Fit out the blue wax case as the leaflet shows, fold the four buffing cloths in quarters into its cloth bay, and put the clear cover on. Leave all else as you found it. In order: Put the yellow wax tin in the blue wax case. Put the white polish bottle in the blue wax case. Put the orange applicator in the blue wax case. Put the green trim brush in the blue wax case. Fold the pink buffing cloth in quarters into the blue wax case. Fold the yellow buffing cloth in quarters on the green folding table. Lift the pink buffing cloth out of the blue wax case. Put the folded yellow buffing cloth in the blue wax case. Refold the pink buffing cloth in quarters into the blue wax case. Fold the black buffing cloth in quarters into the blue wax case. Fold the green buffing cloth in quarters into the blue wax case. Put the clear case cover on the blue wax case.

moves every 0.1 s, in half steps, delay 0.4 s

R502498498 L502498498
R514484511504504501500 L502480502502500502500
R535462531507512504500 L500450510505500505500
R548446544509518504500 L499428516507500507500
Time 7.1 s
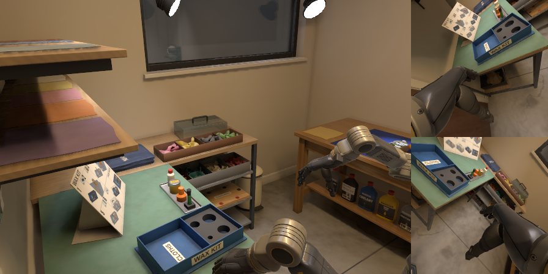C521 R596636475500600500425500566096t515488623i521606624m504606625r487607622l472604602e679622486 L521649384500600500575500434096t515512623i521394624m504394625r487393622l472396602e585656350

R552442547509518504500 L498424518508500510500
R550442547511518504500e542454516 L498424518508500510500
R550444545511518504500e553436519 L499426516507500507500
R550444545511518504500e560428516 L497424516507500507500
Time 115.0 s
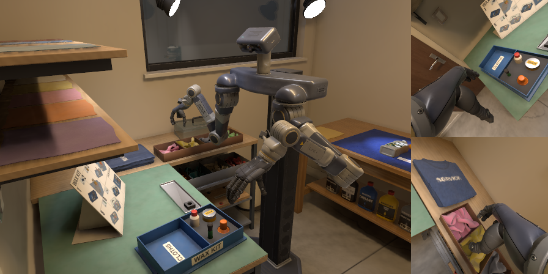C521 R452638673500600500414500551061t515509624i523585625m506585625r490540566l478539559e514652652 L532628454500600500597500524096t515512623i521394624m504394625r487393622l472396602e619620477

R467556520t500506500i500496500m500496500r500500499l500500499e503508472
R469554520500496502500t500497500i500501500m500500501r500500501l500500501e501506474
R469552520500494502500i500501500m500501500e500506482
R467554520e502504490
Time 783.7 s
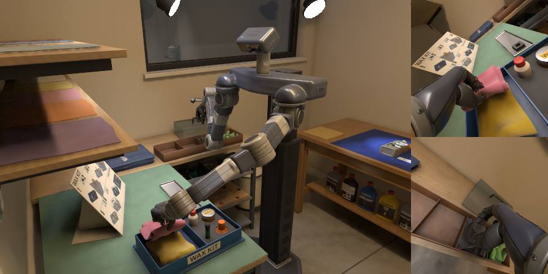C521 R487643703501600500456500590036t515521624i524572626m506572625r490541566l479539560e507655640 L463669466488598516558520421002t515464625i522446626m505448626r490457556l478458551e543596468

L523520474498500498500
L521522476496500497500
L518518483496500497500
L514512491496500499500
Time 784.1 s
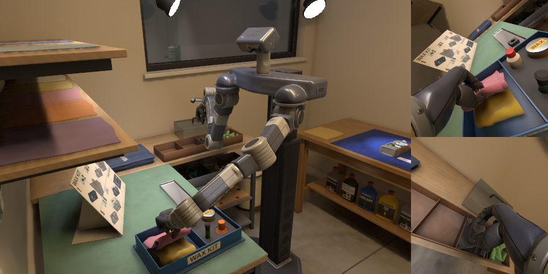C521 R487643703501600500456500590036t515521624i524572626m506572625r490541566l479539560e507655640 L469672458488598516558520421002t515464625i522446626m505448626r490457556l478458551e543600470

L509506496
L506500499
hold
hold
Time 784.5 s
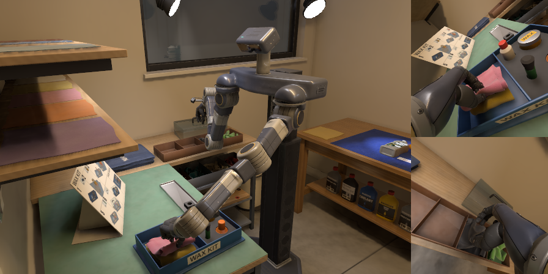C521 R486643703501600500456500590036t515521624i524572626m506572625r490541566l479539560e507655640 L472676454490598515558518420002t515464625i522446626m505448626r490457556l478458551e541605472

hold
hold
hold
hold
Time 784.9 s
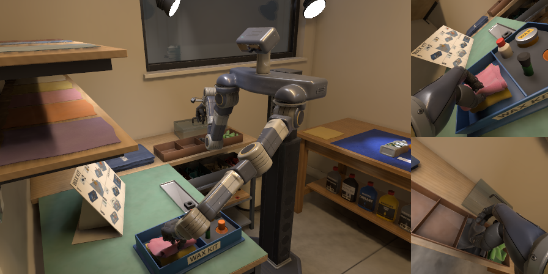C521 R487643703501600500456500590036t515521624i524572626m506572625r490541566l479539560e507655640 L473677453490599514558517420002t515464625i522446626m505448626r490457556l478458551e541605472

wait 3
R502502500 L504502503
R502512500e500512498 L504510503e496510501
R502520500e498522500 L502520502e498520502
R502518500e498522502 L502518500e498522502
L502506500e498512502
Le498502502
R504500501
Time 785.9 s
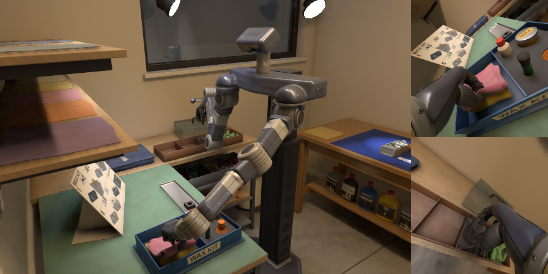C521 R487645703501600500456500590036t515521624i524572626m506572625r490541566l479539560e507657640 L473679453490599514558517420002t515464625i522446626m505448626r490457556l478458551e541607472

hold
hold
Lt503473489i498516494m500512493
Lt502483493i500508496m501505496r500501502l500501501
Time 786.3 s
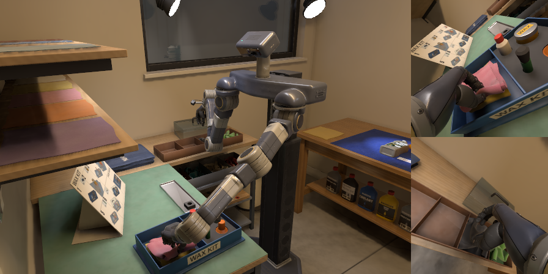C521 R487646703500600500456500590036t515521624i524572626m506572625r490541566l479539560e507659640 L473680453490599514558517420002t515464625i522446626m505448626r490457556l478458551e541608472

Lt501499498i501495499m502492499r500502507l501502505
Lt500509500i500486500m503485500r500502508
Lt500512500i499485500m502484500r500501507
Lt499512500i499489499m501488500r500500504l500500502
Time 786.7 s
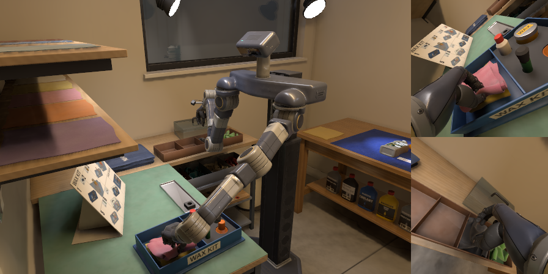C521 R487646703501600500456500590036t515521624i524572626m506572625r490541566l479539560e507659640 L473680453490599514558517420002t515464625i524447626m502448625r490458556l478458551e541608472

Lt500505500i500496499m501496500l500500502
Lt500501500
Li500501500l500500502
Lt500499500m500501500
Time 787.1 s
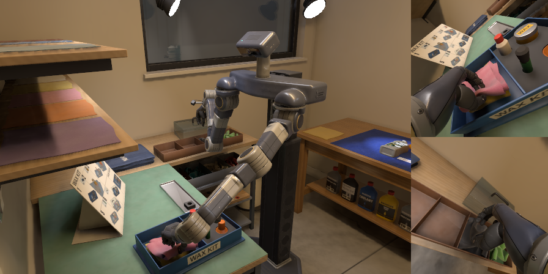C521 R487646703501600500456500590036t515521624i524572626m506572625r490541566l479539560e507659640 L473681453490599514558517420028t515474624i524432626m506431625r490460565l479460556e540608472

hold
Ll500501501
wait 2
Ll501500500
L504498503
L503498505
hold
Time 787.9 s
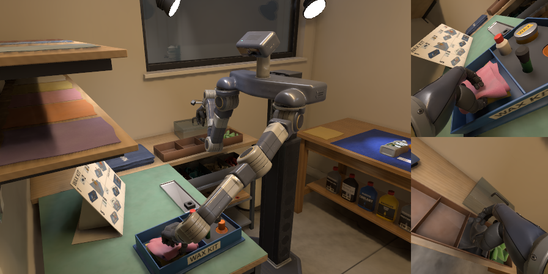C521 R487646703501600500456500590036t515521624i524572626m506572625r490541566l479539560e507659640 L473681453490599514558517420028t515475624i523432625m507432625r490459566l478461560e541608472

hold
hold
hold
hold
hold
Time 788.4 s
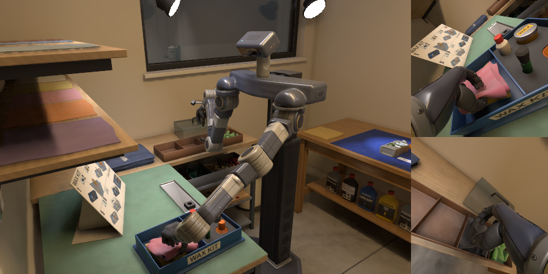C521 R487646703501600500456500590036t515521624i524572626m506572625r490541566l479539560e507659640 L473680454490599514558517420028t515475624i523432625m507432625r490459566l479461559e541607471

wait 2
L504492501
L504486499
L504480499
L504476501
L504476501
L504480503
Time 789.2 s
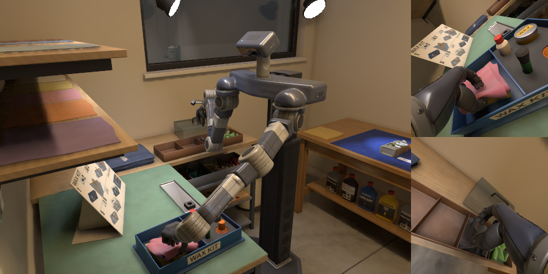C521 R487646703501600500456500590036t515521624i524572626m506572625r490541566l479539560e507659640 L473679453490599514558517420028t515475624i523432625m507432625r490459566l479461559e542606471

L501480504
L502478502
L502480502
L502486502
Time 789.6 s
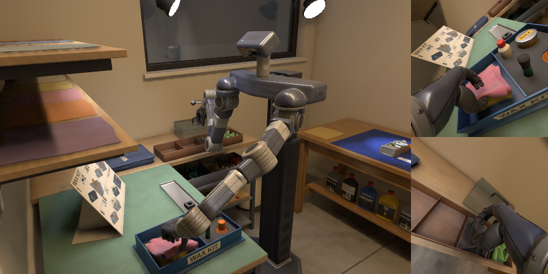C521 R487646703501600500456500590036t515521624i524572626m506572625r490541566l479539560e507659640 L473675453490599514558517420028t515475624i523432625m507432625r490459566l479461559e545601468

hold
hold
hold
L499500504498494498500t500498500i500502500m500503500
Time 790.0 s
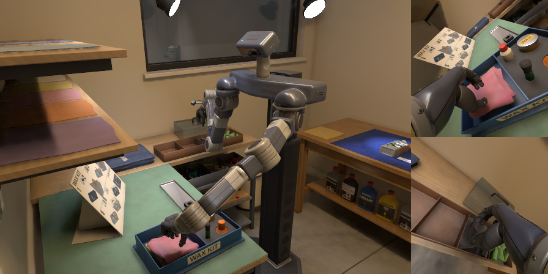C521 R487646703501600500456500590036t515521624i524572626m506572625r490541566l479539560e507659640 L473671454490599514558517420028t515475624i523432625m507432625r490459566l479461559e546598467

L495500505498486498500t500496500i500504500m500505500
L493498507498478498500
L489500506498474498500t500496500i500504500m500505500
L486500507497472495500t500497500i500504500m500504500
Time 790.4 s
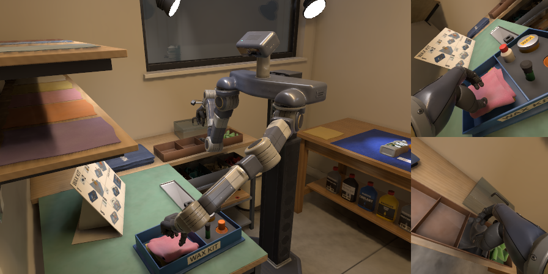C521 R487646703501600500456500590036t515521624i524572626m506572625r490541566l479539560e507659640 L472671454490599513559516421028t515475624i523432625m507432625r490459566l479461559e547597466

L486500507497470495500t500497500i500504500
L486500507496470497500t500499500i500501500m499500500
L487502506496470497500t500495499i500502499m500503499r500500499
L486502507497472495500t500498500i500501500m500501500r500501500
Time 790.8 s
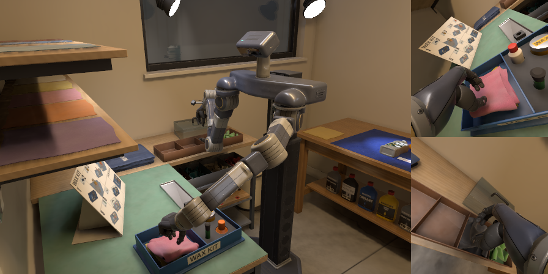C521 R487646703500600500456500590036t515521624i524572626m506572625r490541566l479539560e507659640 L470671455491599510573513433017t515470624i523437625m507438625r490459566l479461559e552592463

L486500507497472495500t500496499i500502500m500502499
L486500507496472497500t501490497i499505499m500505498r500500497l500500498e500488498
L484500507496470497500t500499500i500499500m500501500r499500500l500501500e500488500
L484502507497470495500t500496500i500501500m500501500r500499499l500500499e495484505
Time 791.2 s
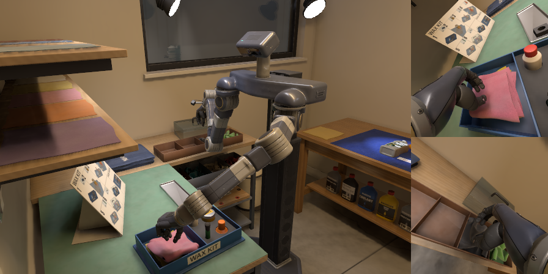C521 R487646703500600500456500590036t515521624i524572626m506572625r490541566l479539560e507659640 L466672456493600506587509451011t515466624i523440625m506441625r490460566l479461559e554587462

L486502507497472495500t499506502i501497501m500496502r500500502l500500501
L486506509496476497500
L484512511498482498500l500500501e478498510
L484522511
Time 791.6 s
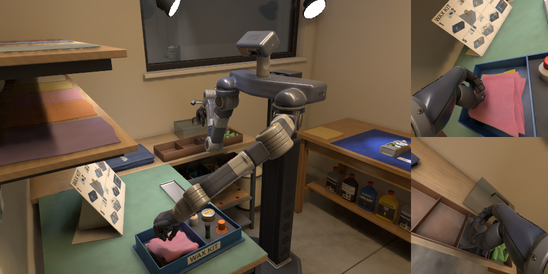C521 R487646703500600500456500590036t515521624i524572626m506572625r490541566l479539560e507659640 L463673457495600502596505471005t516462623i523441625m506443624r490460565l479461559e553583463

L486528509
L492532509
L497530505
L500524502
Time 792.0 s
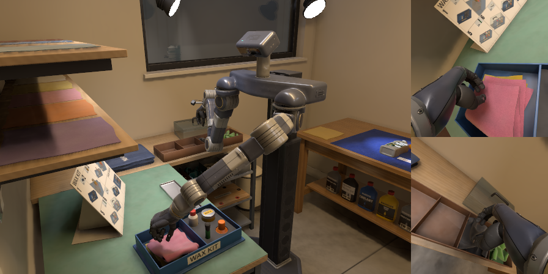C521 R487646703501600500456500590036t515521624i524572626m506572625r490541566l479539560e507658640 L459677459497600501599503484011t515466624i524440625m506440625r490460566l479461559e549583465

L502514500
L502506500
L502502500
hold
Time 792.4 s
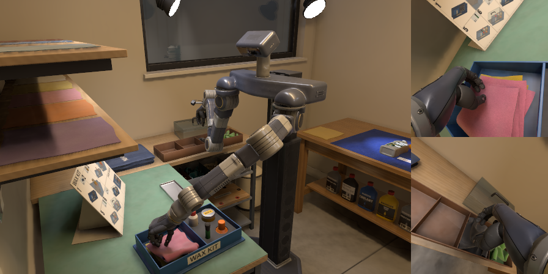C521 R487646703501600500456500590036t515521624i524572626m506572625r490541566l479539560e507659640 L457682460497600501599503484011t515466624i524440625m506440625r490460566l479461559e547588465

hold
L503500505
L504500509
L504500511t500501501m500499500
L504500513
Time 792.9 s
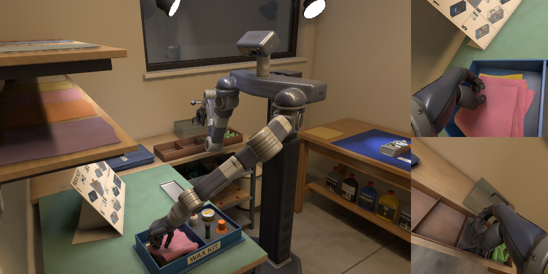C521 R487646703501600500456500590036t515521624i524572626m506572625r490541566l479539560e507659640 L457683460497600501599503484011t515466624i524440625m506440625r490460566l479461559e547589466

L505500515
L505500515t501501500
L506500513
L504500511
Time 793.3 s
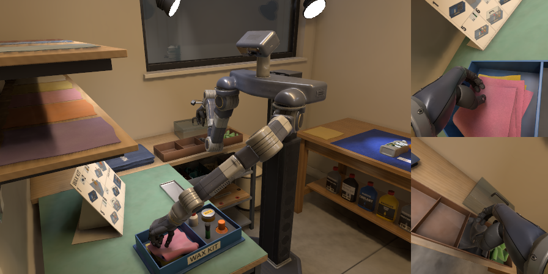C521 R487646703501600500456500590036t515521624i524572626m506572625r490541566l479539560e507659640 L458683462497600500599503484012t514467625i524440625m506440625r490460566l479461559e547588466

L504500509
L503500507i500499501
Lt502500500
L502500502
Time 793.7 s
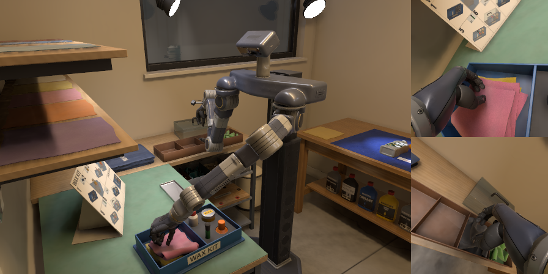C521 R487646703501600500456500590036t515521624i524572626m506572625r490541566l479539560e507659640 L458683465497600500599503484012t514467625i524440625m506439625r490460566l479461559e547586466

hold
Li500499500
hold
Le507508497
Li500499500e514518493
Re500502502 Le518526491
Le520528492
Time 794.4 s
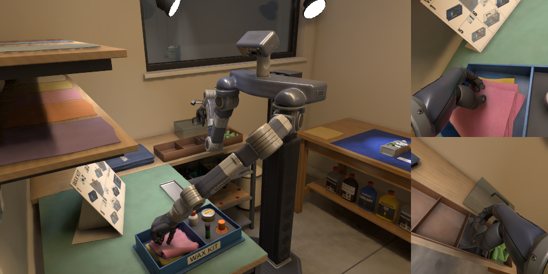C521 R487646703501600500456500590036t515521624i524572626m506572625r490541566l479539560e507659640 L459683465497600500599503484012t515467624i524440626m506439625r490460566l479461559e547586466

Lt501500500e522532492
Li500499500e524538492
Le517536495
Lm500500501e517536497
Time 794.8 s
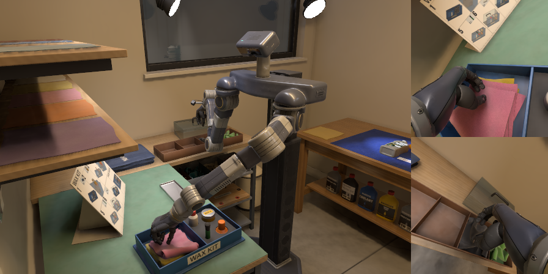C521 R487646703501600500456500590036t515521624i524572626m506572625r490541566l479539560e507659640 L459683465497600500599503484013t515467624i523440626m506439625r490460566l479461559e550590464

Le516540499
Le522544500
Lt501499500i501500500e518546503
Lm500500499e517550507
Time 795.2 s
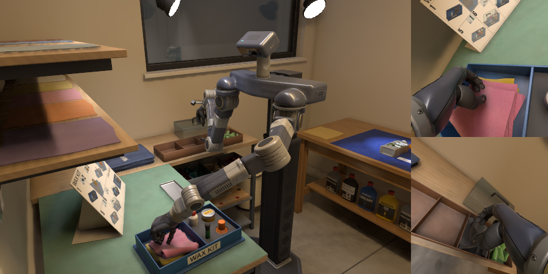C521 R487646703501600500456500590036t515521624i524572626m506572625r490541566l479539560e507659640 L459683465497600501599503484013t515467624i523439625m506439625r490460566l479461559e554598463

Le515550509
Le512552513
Le511552516
Le508550520
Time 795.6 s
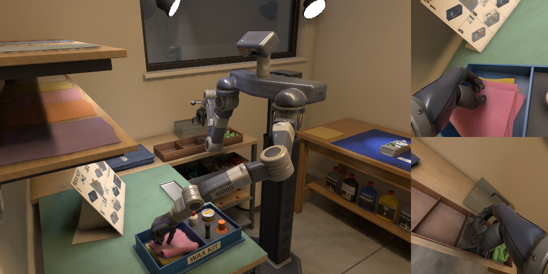C521 R487646703501600500456500590036t515521624i524572626m506572625r490541566l479539560e508659640 L459683465497600501599503484012t515467624i524440625m506440626r490460566l479461559e559608463

Lt500500499e506550522
Le503550525
Li499500500e500550529
Lt500501500e496546532
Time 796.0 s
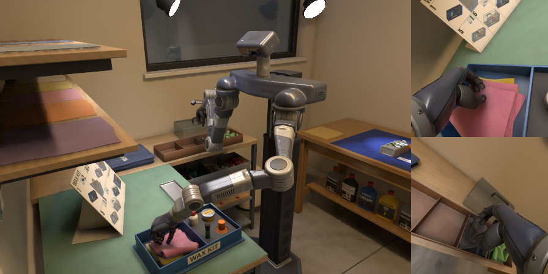C521 R487646703501600500456500590036t515521624i524572626m506572625r490541566l479539560e507659640 L459683465497600501599503484012t515467624i524440625m506440625r490460566l479461559e561619466

Lt500497500i499502500m500501500r500500499e493544533
Lt501492498i500504499m500503499r500500497l501500498e491540533
Lt501489497i499506498m500505498e489538535
Lt501492498i500504499r500500497l501500497e486534538
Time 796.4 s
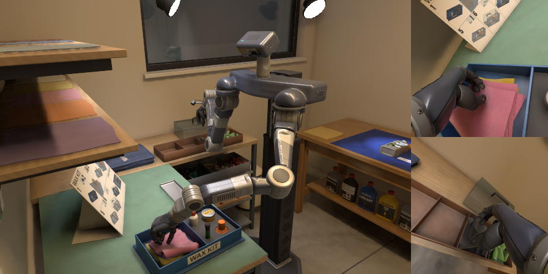C521 R487646703501600500456500590036t515521624i524572626m506572625r490541566l479539560e507659640 L459683465497600501599503484012t515467624i523440625m506440625r490460566l479461559e561629472

Lt500498500i500501500m500501500r500500497l501500497e484532538
R502500500 Lt500503501r500500497e484528538
L502496500t500504501i500499500m500498501l500500498e483522533
R505502505 L502486500t500509502i500494501m500494501r500500501l500500501e490510518
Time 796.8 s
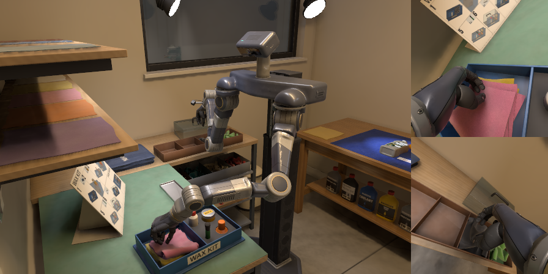C521 R487646703501600500456500590036t515521624i524572626m506572625r490541566l479539560e507659640 L459683466497600501599503484001t516459622i523444624m506443624r490460563l479461558e559638480

R509506508 L502474500t499517502i501486501m500486502r500500502
R513508509 L502460500t499520502i500482501m500482501
R514508511 L502452500t499516501i500486500r500500502l500500502
R516510513 L502450502t500509500r500500502
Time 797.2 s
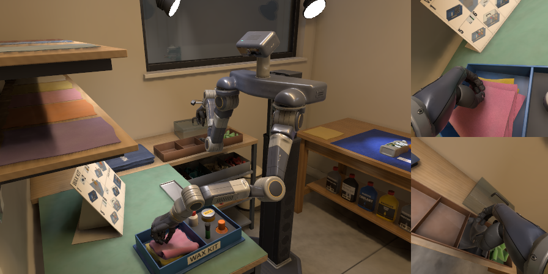C521 R487647703501600500456500590036t515521624i524572626m506572625r490541566l479539560e507659640 L459683466497600501599503484002t516460622i523443624m506443624r491460561l479461555e556643486

R517512516 L504450509500498500500l500500502
R519512518 L507452518500496502500r500500502l500500502
R519512516 L508456524
R519512516 L509464528500496502500
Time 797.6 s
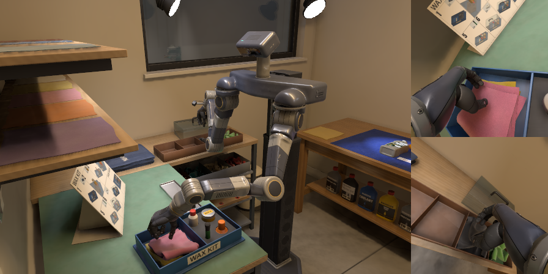C521 R489648705500600500456500590036t515521624i524572626m506572625r490541566l479539560e509659640 L459674466497600500599503484041t515481625i523425625m506425625r491460563l479461557e556640484

R519512516 L508466532502496502500r499499501
R519514516 L509468534502496502500
R517514518 L511466537502496502500
R519512518e492498498 L511466537500496502500
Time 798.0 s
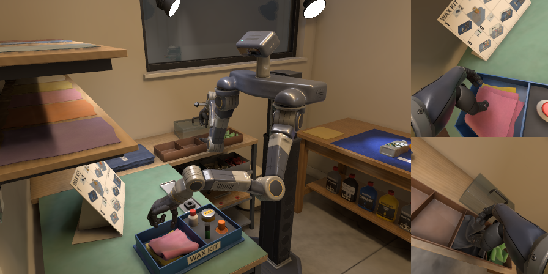C521 R492651709500600500456500590036t515521624i524572626m506572625r490541566l479539560e510659640 L460665470496600500599504486044t515483624i523424625m506424625r491460565l479461559e557641484

R519512516e490498498 L511466537500496502500
R517512516 L509466538502494502500
R517512516 L509466538
R519512516 L511466537500496502500
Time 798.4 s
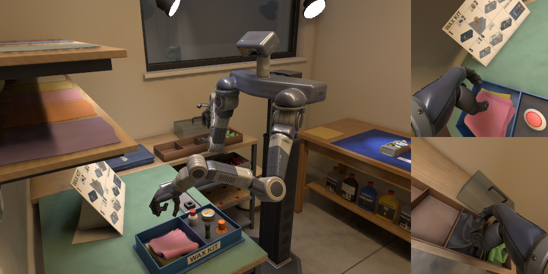C521 R496654713501600500456500590036t515521624i524572626m506572625r490541566l479539560e510659640 L461657477494600500599506490044t515483624i523424625m506424625r490460566l479461560e558642485

R519512518 L511466535500494502500e487506516
R519512516 L509466536e475514534
R517512516e493498503 L509468536500496502500e468518547
R516512513e489498502 L509468534500496502500e467518553
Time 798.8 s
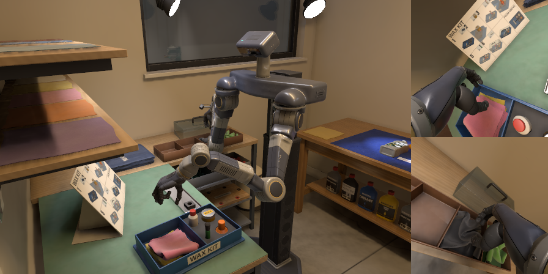C521 R500658716501600500456500590036t515521624i524572626m506572625r490541566l479539560e509659640 L463649486492600500600508494044t515483624i523424625m506424625r490460566l479461560e557643486

R512508511e491498502 L510468533502496502500e465514552
R511504508e496498501 L509474526e471508541
R509502506 L507484518500498500500e480504527
R505502503 L504492509e491502515
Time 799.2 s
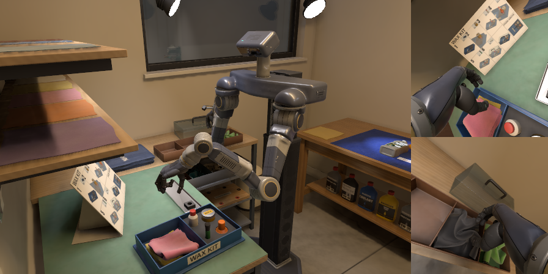C521 R503660720500600500456500590036t515521624i524572626m506572625r490541566l479539560e509659641 L465643493491600500600509497044t515483624i523424625m506424625r490460566l479461560e551646495

hold
hold
hold
hold
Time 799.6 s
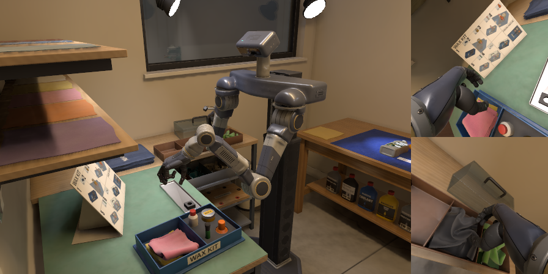C521 R505661721501600500456500590036t515521624i524572626m506572625r490541566l479539560e508658642 L466639498490600500600510499044t515483624i523424625m506424625r490460566l479461560e547648502

L502498498
L503498496
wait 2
R504498499500498500500t500501500i500499500m500499500
R504502501500492500500
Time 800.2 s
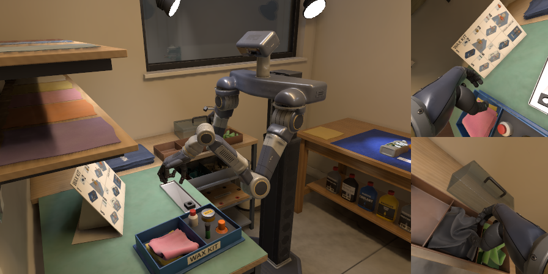C521 R505661721501600500456500590036t515521624i524572626m506572625r490541566l479539560e508658642 L466638498490600500600510499044t515483624i523424625m506424625r490460566l479461560e547647502

R504506501500486500500
R504510501500480500500e495498507
R504510501500474500500e488494510
R502512500500472502500e491494513
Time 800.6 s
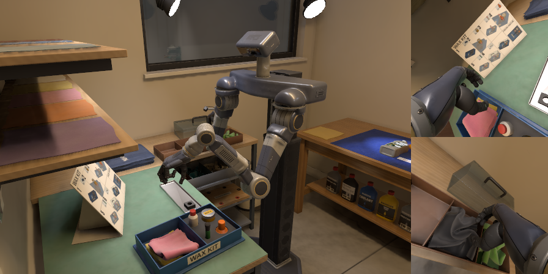C521 R505662721501600500454500589035t515522624i524572626m506572625r490541566l479539560e508658642 L466638498490600500600510499044t515483624i523424625m506424625r490460566l479461560e547647502

R502512500500472502500
R504514501500472500500e495494515
R504512501500470500500e491490516
R504512501500470500500e495490517
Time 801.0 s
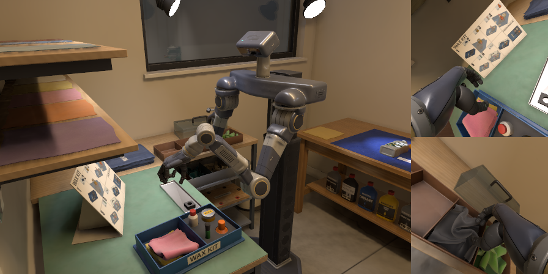C521 R505664722501600500439500579034t515522624i524571626m506572625r490541566l479539560e507657644 L466638498490600500600510499044t515483624i523424625m506424625r490460566l479461560e547647502

R504514503500470500500e500492518
R504514501500472500500e496492520
R504512501500472500500e490488520
R504512501500472502500e494488519
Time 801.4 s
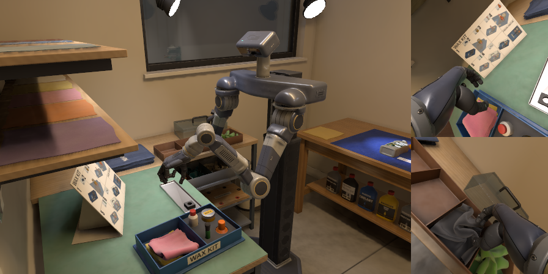C521 R505668722501600500421501561034t515522624i524571626m506572625r490541566l479539560e506655648 L466638498490600500600510499044t515483624i523424625m506424625r490460566l479461560e547647502

R504512501500472502500e502490519
R506514501500472500500e500490518
R504516501500472500500e494488519
R502524500500482500500e495496507
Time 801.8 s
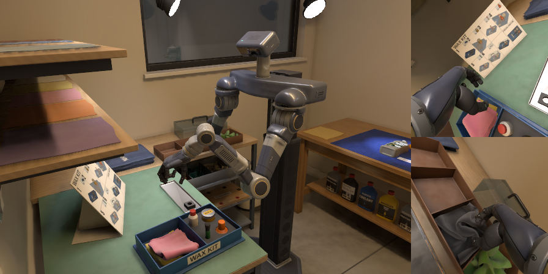C521 R505671722500600500410500543034t515522624i524571626m506572625r490541566l479539560e505653652 L466638498490600500600510499044t515483624i523424625m506424625r490460566l479461560e547647502

R502530500500492500500
R502534498
R504534499
R504534499
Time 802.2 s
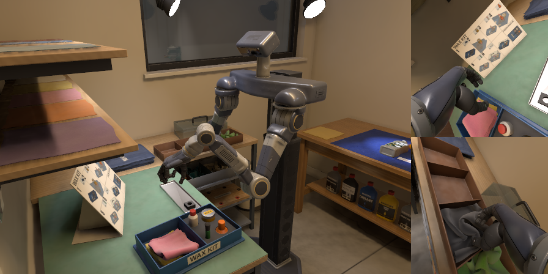C521 R506676723500600500404500527034t515522624i524571626m506572625r490541566l479539560e504651655 L466638498490600500600510499044t515483624i523424625m506424625r490460566l479461560e547648502

R502532500
R502522500
R502514498
R502508498
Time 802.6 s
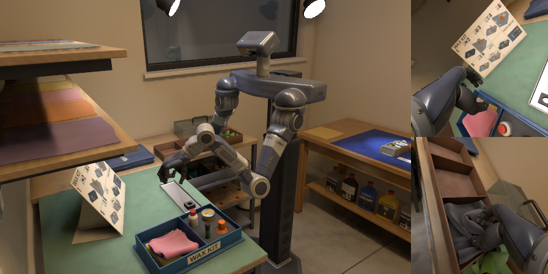C521 R506682722500600500404500527034t515522624i524571626m506572625r490541566l479539560e505653653 L466638498490600500600510499044t515483624i523424625m506424625r490460566l479461560e547648502

hold
hold
hold
Rt500504500i500494500m500495500
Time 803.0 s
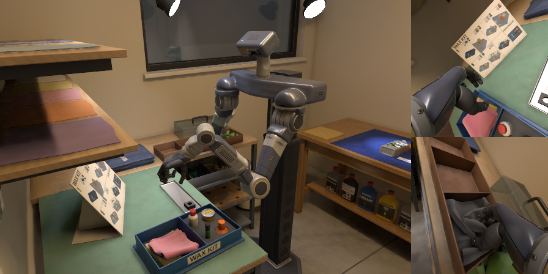C521 R506686722500600500404500527034t515522624i524571626m506571625r490541566l479539560e506654652 L466638498490600500600510499044t515483624i523424625m506424625r490460566l479461560e547648502

hold
Ri500494500m500495500
Rt500503500i500494499m500495500
Rt500503500i500494499m500495500
Rt500503500i500494500m500495500
Rt500504500m500495500
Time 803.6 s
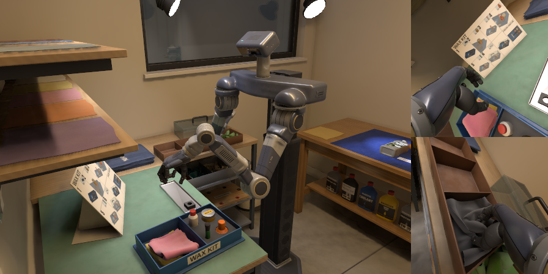C521 R506686723500600500404500527025t515526624i524566626m506567625r490541566l479539560e506654652 L466638498490600500600510499044t515483624i523424625m506424625r490460566l479461560e547648502

Rt500504500i500496500m500495500
Rt500504500i500495500m500495500
Rt500504500i500495500m500495500
Rt500504500i500495500m500495500
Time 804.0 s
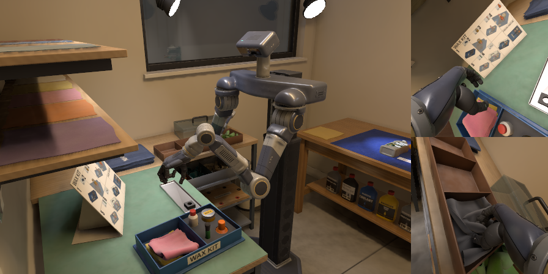C521 R506686722500600500404500527017t515529624i524560625m506561625r490541566l479539560e506654652 L466638498490600500600510499044t515483624i523424625m506424625r490460566l479461560e547648502

Rt499504500i500494500m500495500
Rt499505500i500494499m500495500
Rt500506500i499493498m500494500
Rt500507499m500494499
